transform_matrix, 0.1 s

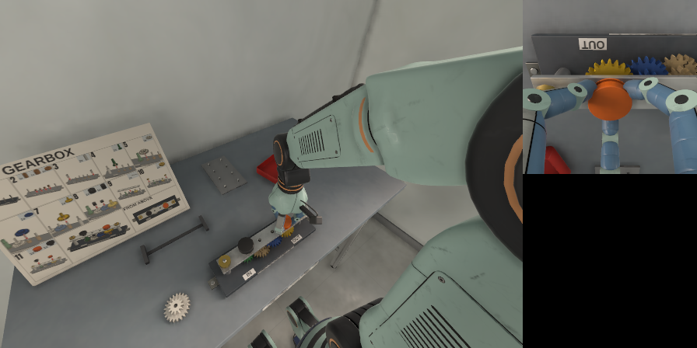R 259 -81 80, 1 1 -100, 51 86 1, 31, tips 0 -23 146, 20 12 146, -21 13 146. Base. Camera 46 161 569, 58 -43 -69, -60 -80 0
matrix: -0.860 0.511 0.005 0.259 0.511 0.860 0.005 -0.081 -0.002 0.007 -1.000 0.080; gripper: 0.031; thumb: 0.000 -0.023 0.146; index: 0.020 0.012 0.146; middle: -0.021 0.013 0.146
base: 0.000 0.000 0.000

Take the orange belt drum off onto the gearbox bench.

matrix: -0.860 0.511 0.005 0.259 0.511 0.860 0.008 -0.081 -0.001 0.010 -1.000 0.085; gripper: 0.016; thumb: 0.000 -0.003 0.137; index: -0.002 -0.001 0.133; middle: 0.003 -0.002 0.132
